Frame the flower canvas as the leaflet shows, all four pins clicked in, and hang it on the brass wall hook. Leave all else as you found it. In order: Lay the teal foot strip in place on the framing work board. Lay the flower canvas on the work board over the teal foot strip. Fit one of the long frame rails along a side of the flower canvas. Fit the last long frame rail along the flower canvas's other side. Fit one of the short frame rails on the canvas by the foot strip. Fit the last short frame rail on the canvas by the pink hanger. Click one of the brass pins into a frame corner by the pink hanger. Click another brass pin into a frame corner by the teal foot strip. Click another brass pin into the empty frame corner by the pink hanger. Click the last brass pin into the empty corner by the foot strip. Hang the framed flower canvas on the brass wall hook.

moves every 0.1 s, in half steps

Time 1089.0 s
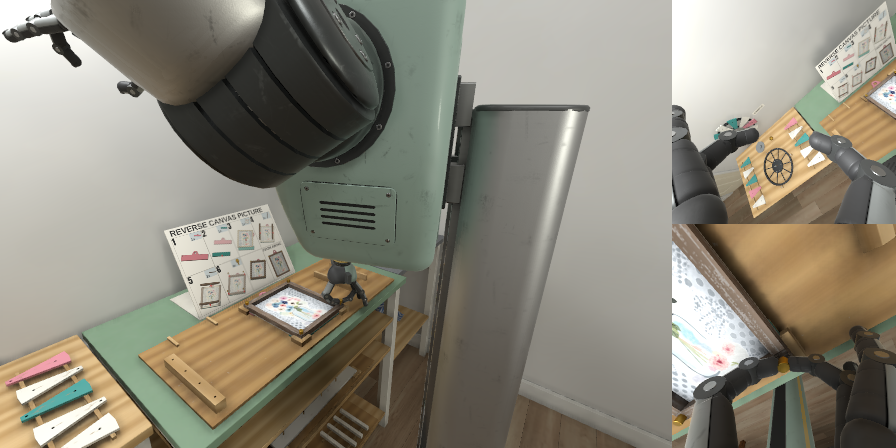C518 R507643479499600501593500538006t500487628i523579644m500510629r477578645e540507505 L405485393445565553583552521053t500536632i523397629m500466634r477398629e436431281

hold
R501494498
R501490498t500512493m500481489
R501492498t500504498m500492497
Rt500499500m500499500
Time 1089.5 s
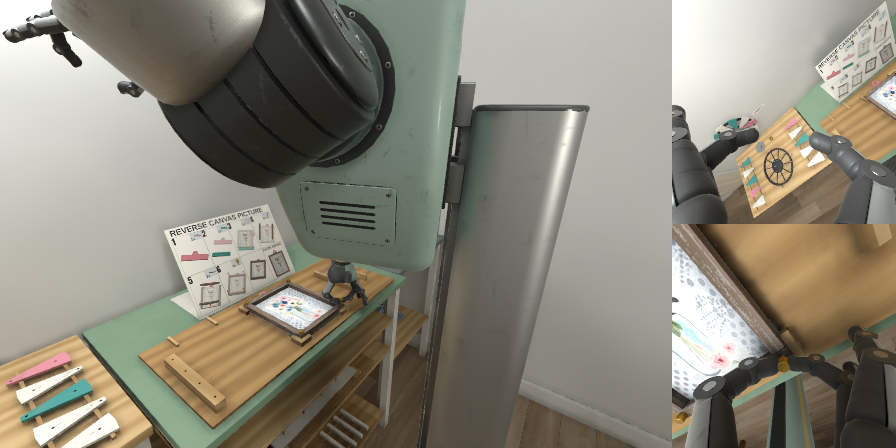C518 R507642479499600501592500538006t500487628i523578645m500511630r477578645e541506505 L405485393445565553583552521053t500536632i523397629m500466634r477398629e436431281

Rm500500499
Rt500499499
Rm500500499
Rt500498499m500502499
Rt500495499i500508496m500505499r500508496
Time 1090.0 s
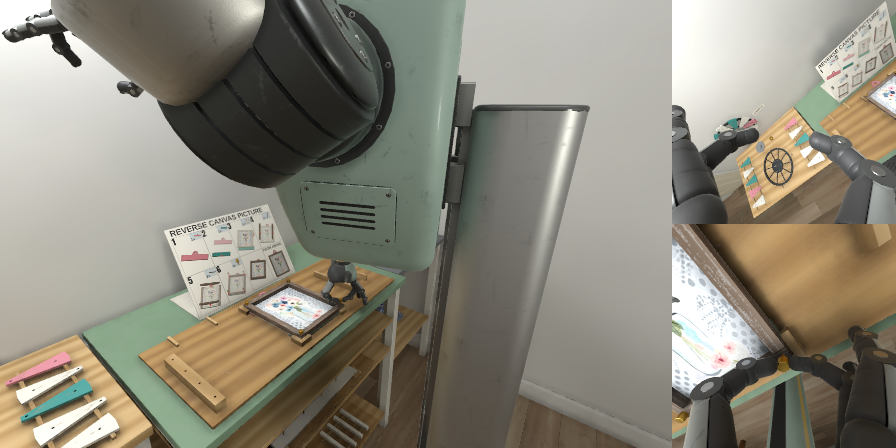C518 R507642479499600501593500538011t500484628i523578645m500513630r477578645e541506505 L405485393445565553583552521053t500536632i523397629m500466634r477398629e436431281

Rt500494500i500514492m500506500r500513493
Rt500497501i500514492m500504501r500514492
R501496496i500513491r500513492
R501488496t500501501i500510493r500511492
R501478498i500508494r500509493
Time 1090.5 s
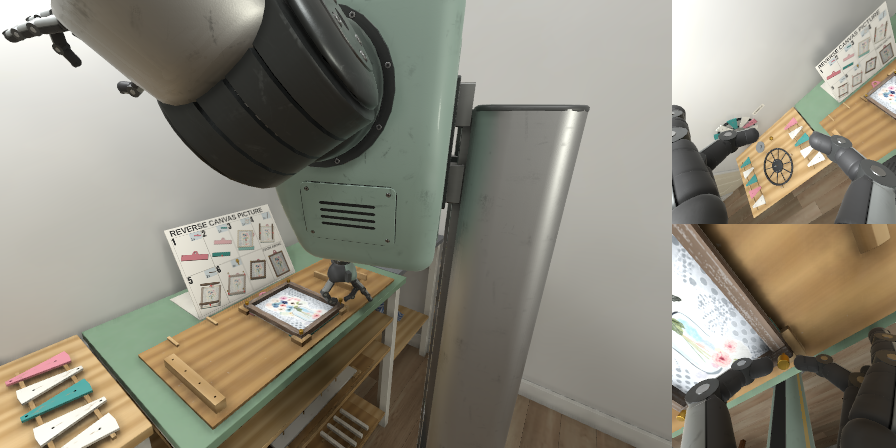C518 R507641478499600501593500538020t500480629i523595634m500518631r477596634e541506505 L405485393445565553583552521053t500536632i523397629m500466634r477398629e436431281

R503474499502498501500i500505496r500506495
R503476499504498500500i500504497
R501486498
Ri500502498r500501499
hold
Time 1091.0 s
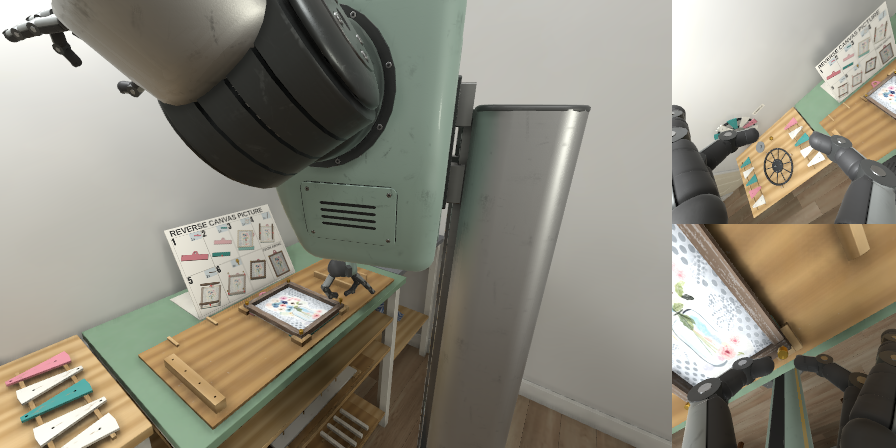C518 R507636479500600503592499539020t500481629i523602630m500518631r477602630e544503505 L406484393445565553583552521053t500536632i523397629m500466634r477398629e436431281

Rt500502500m500498500
Rt500505500m500495500
hold
Rt500504500m500495500
Rt500503500m500495500
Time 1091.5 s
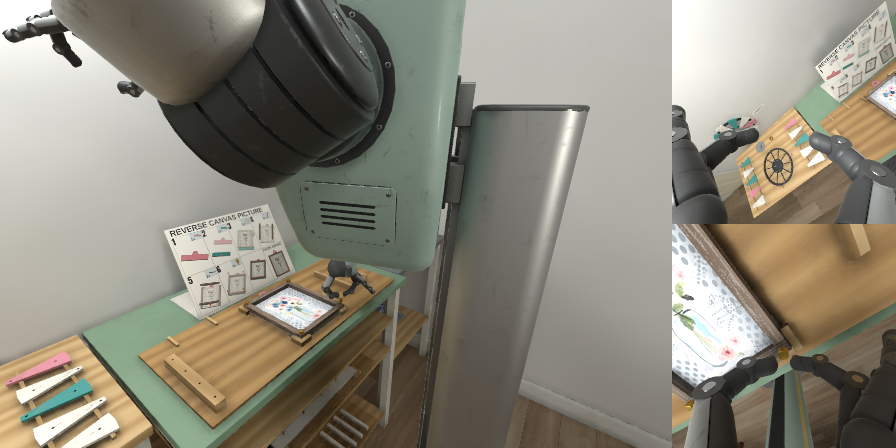C518 R507636479500600503592499539011t500485629i523602629m500513631r477602629e544503505 L405485393445565553583552521053t500536632i523397629m500466634r477398629e436431281

Rt500503500m500495500
Rt500503500m500495500
Rt500504500m500495500
Rt500504500m500495500
Rt500505500
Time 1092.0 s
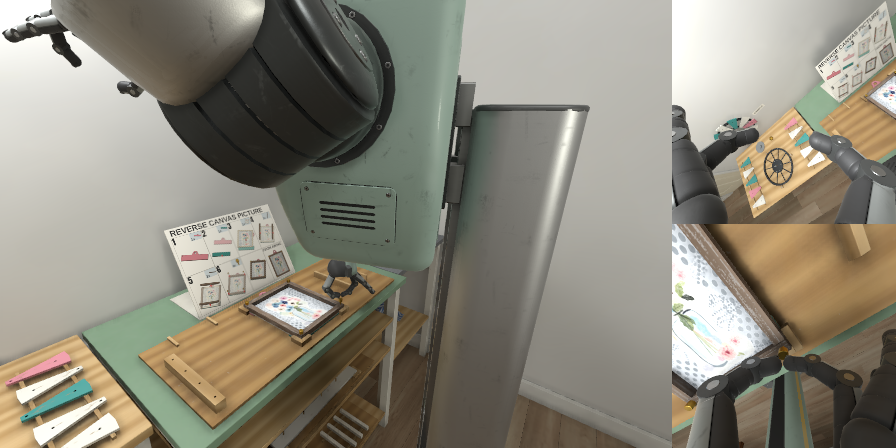C518 R507636479500600503592499539000t500489630i523602629m500506631r477602629e544503505 L405485393445565553583552521053t500536632i523397629m500466634r477398629e436431281

Rt500505500
R503506499t500501498m500497498
R501516498t500502498i500498502m500495497r500496504
R501518498i500497503r500494505
R503516499i500496503r500494505
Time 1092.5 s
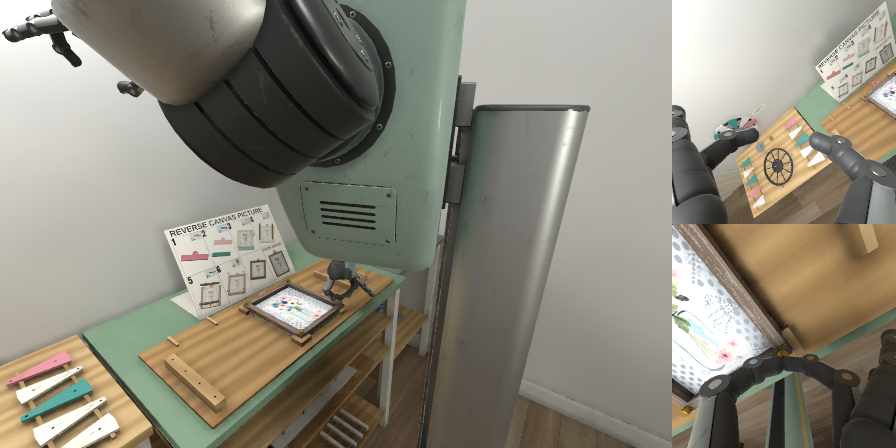C518 R507639479500600503592499539000t500491628i523601630m500505630r477600632e542505505 L405484393445565553583552521053t500536632i523397629m500466634r477398629e436431281

R503518499t500507496i500496504m500487493
R503520499t500513492i500494504m500479486r500494504
R503524499t500515490i500494505m500476482r500493505
R504528500i500494505m500476484r500493504
Ri500493504r500493504
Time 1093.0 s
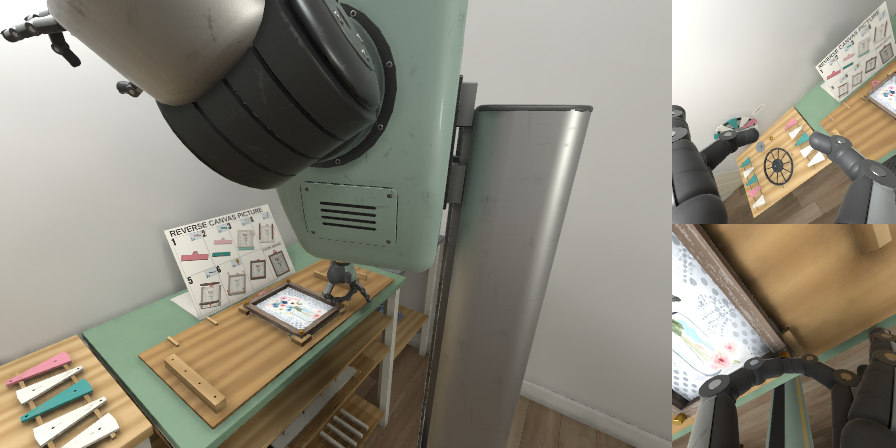C518 R507642479499600503592499539000t500492626i523594636m500504627r477591638e540507505 L405485392445565553583552521053t500536632i523397629m500466634r477398629e436431281

R504514500t500514492i500493504r500493504
R504502500i500494504r500493504
R504488500i500495503m500477484
R504472500t500509495i500501500m500485490r500502499
R503456497t500498499i500510493m500501498r500512493
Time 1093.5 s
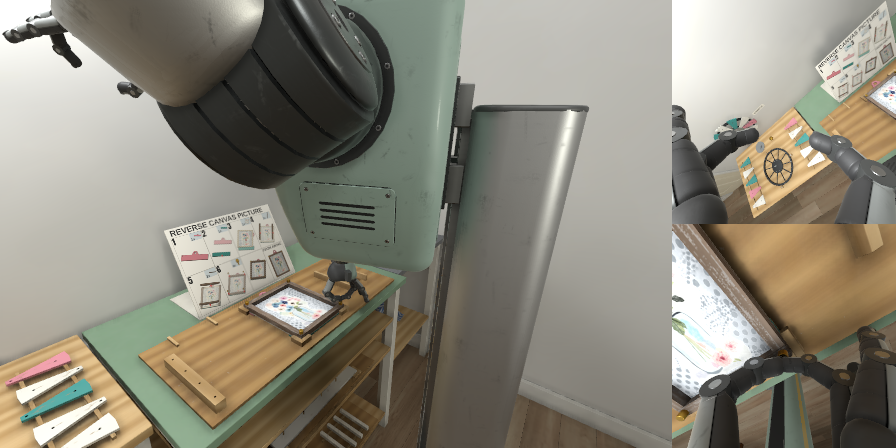C518 R507639479500600503592499539000t500492627i523586641m500503629r477583642e543505505 L405485393445565553583552521053t500536632i523397629m500466634r477398629e436431281

R501456496t500489502i500516488m500513501r500513492
R500464496t500489502i500514489m500514501r500513491
R501478496m500512502r500511492
hold
Rt500498500i500501499
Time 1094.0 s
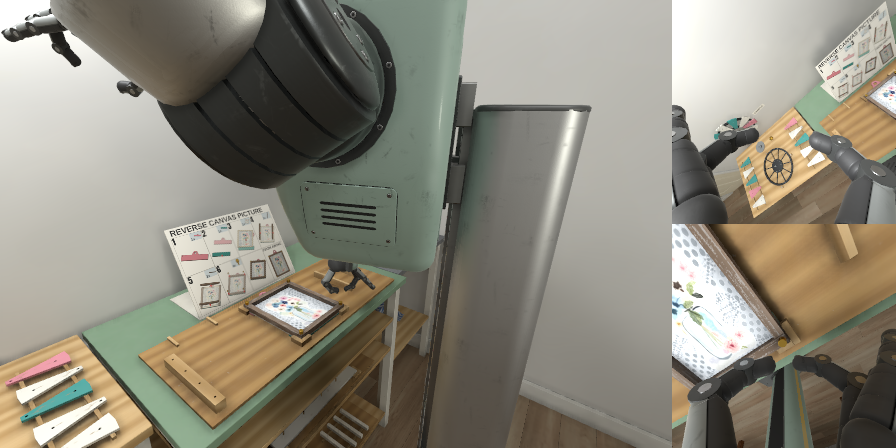C518 R507632478500600503592499539018t500482629i523602629m500517630r477602630e548501504 L405484393445565553583552521053t500536632i523397629m500466634r477398629e436431281

hold
hold
Rr500502498 B499495498
B496485495
B493474491
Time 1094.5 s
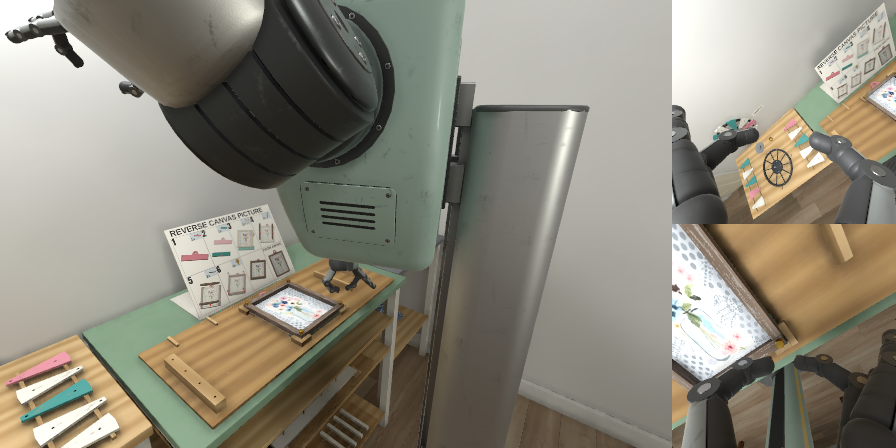C518 R509631480500600503592499538019t500481629i523602629m500518630r477601631e550501506 L406485394446564554583552521053t500536632i523397629m500466634r477398629e437431284

B490465487
B488456483
B486450481
B485447480
B483443479
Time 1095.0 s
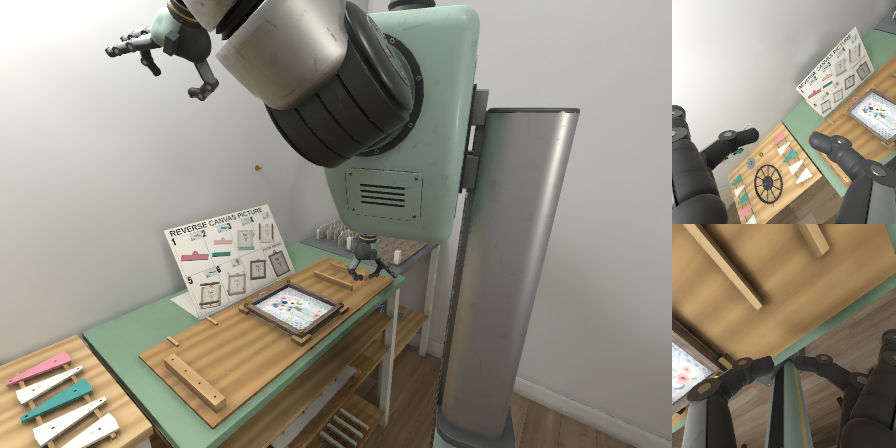C518 R532632503500600503595499532019t500481629i523602629m500518630r477601631e574501525 L424484425449565557584552515053t500536632i523397629m500466634r477398629e447431311

B483443479
B483443479
B485446480
B486452482
B488458484
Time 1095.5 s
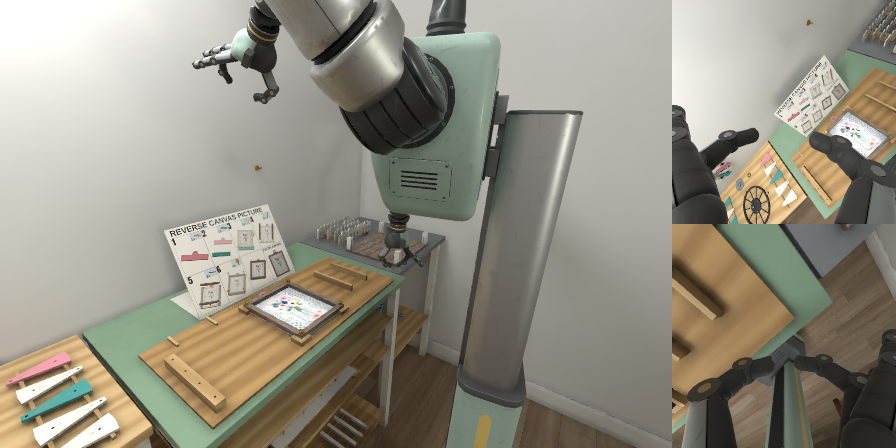C518 R561632528500600502597500525019t500481629i523602629m500518630r477601631e604501546 L448484458454565561585553509053t500536632i523397629m500466634r477398629e461431342

B490466487
B494475491
B496486494
B499494497
B499493497
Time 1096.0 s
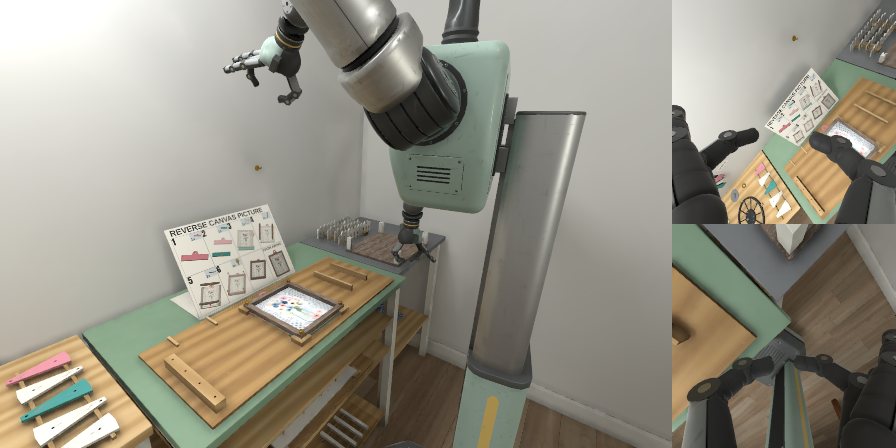C518 R573632536500600503598500522019t500481629i523602629m500518630r477601631e616501554 L457485471456565562585552506053t500536632i523397629m500466634r477398629e467431354

B499484495
B497473491
B496463487
B495455484
B495449482
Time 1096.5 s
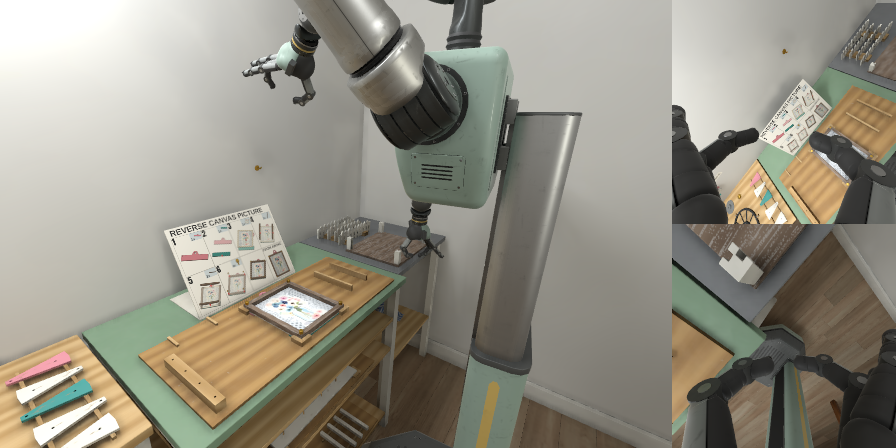C518 R586632549500600503598499518019t500481629i523602629m500518630r477601631e631501565 L468485487458565564585552503053t500536632i523397629m500466634r477398629e474431373

B494445480
B494443479
B494442479
B494444480
B494449481
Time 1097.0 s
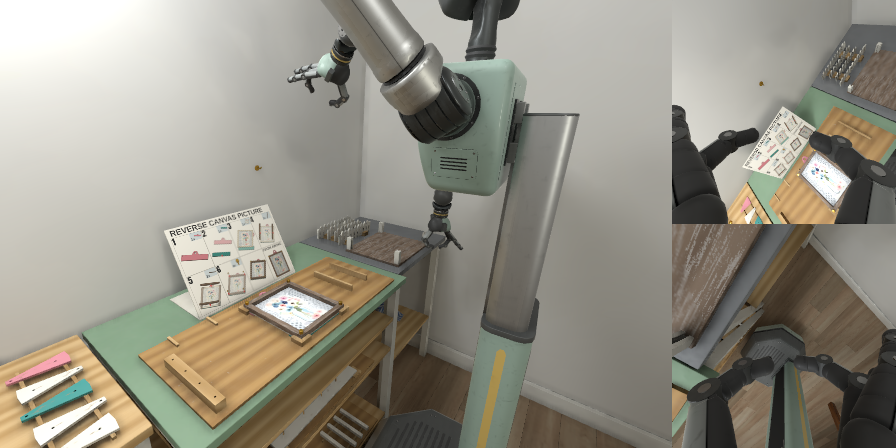C518 R614632573500600503599499510019t500481629i523602629m500518630r477601631e660501585 L491485521463565567585552496053t500536632i523397629m500466634r477398629e488431405

B495452482
B496459485
B497467488
B498476491
B499487495
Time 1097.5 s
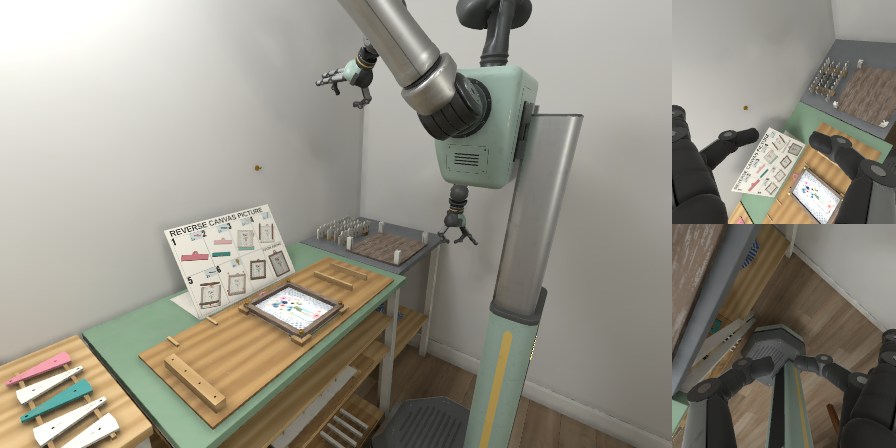C518 R634632588500600502600500505019t500481629i523602629m500518630r477601631e680501598 L510484543467565569585552492053t500536632i523397629m500466634r477398629e500431426

hold
hold
hold
hold
hold
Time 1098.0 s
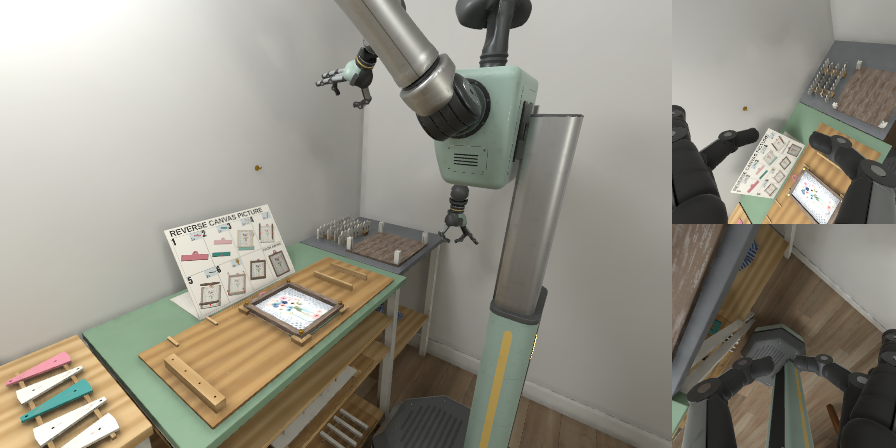C518 R634632588501600503600499505019t500481629i523602629m500518630r477601631e681501598 L509485542467565569585552492053t500536632i523397629m500466634r477398629e500431427

hold
hold
hold
hold
hold
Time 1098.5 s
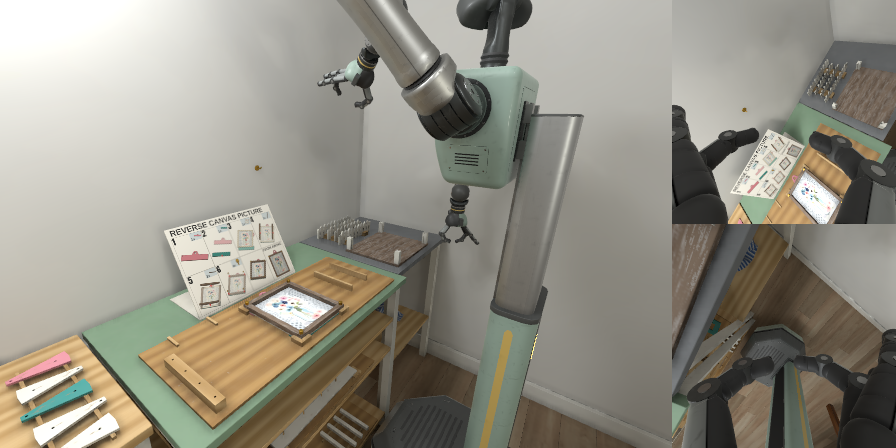C518 R635632588501600503600499505019t500481629i523602629m500518630r477601631e682501598 L510485543467565569585552491053t500536632i523397629m500466634r477398629e500431428

R501498498 Lt500501501i500501501m500499501
Lt500508507i500506505m500492506r500506505
Lt500522513i500516512m500478512r500516511
Lt500529513i500524515m500472512r500524515
Lt500531507i500523513m500470506r500523513
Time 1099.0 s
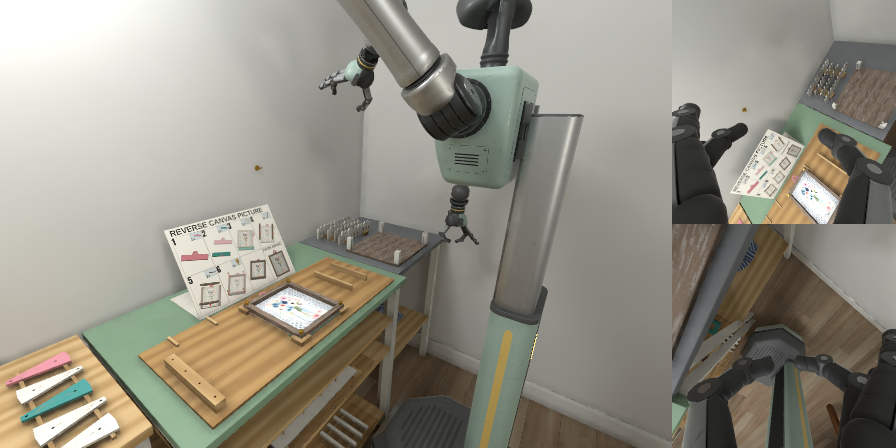C518 R635632588501600503600499505019t500481629i523602629m500518630r477601631e682501598 L510485543467565569585552491091t500554644i523411639m500445646r477411639e500431428

hold
Lt500511498
L501498496
Lt500502499
hold
